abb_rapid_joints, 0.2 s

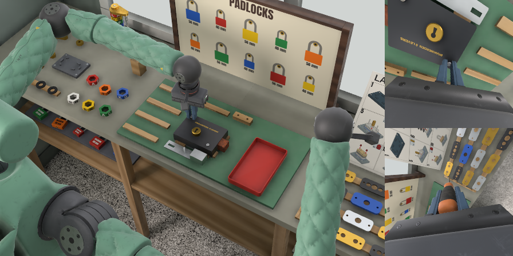R joints -33 85 69 110 90 -100 -108, 571 -697 281, 44 0 -90, -75 -55 -36, 29. L joints 100 12 -93 103 -81 86 101, 642 -186 62, 0 -1 -100, -19 98 -1, 10. Torso joints 458. Camera -283 -877 1361, 52 39 -76, 54 -84 -6
T_ROB_R: MoveAbsJ [-33.2,84.7,68.8,110.1,90.1,-99.7,-108.1], vmax, fine, tool0;
T_ROB_R: g_MoveTo 29.1;
T_ROB_L: MoveAbsJ [100.2,12.1,-93.5,102.8,-80.9,85.8,101.2], vmax, fine, tool0;
T_ROB_L: g_MoveTo 9.5;
Set_torso [457.5];

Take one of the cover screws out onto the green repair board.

T_ROB_R: g_MoveTo 0.9;
T_ROB_L: MoveAbsJ [101.7,12.0,-95.0,102.9,-79.9,84.4,128.6], vmax, fine, tool0;
T_ROB_L: g_MoveTo 0.3;
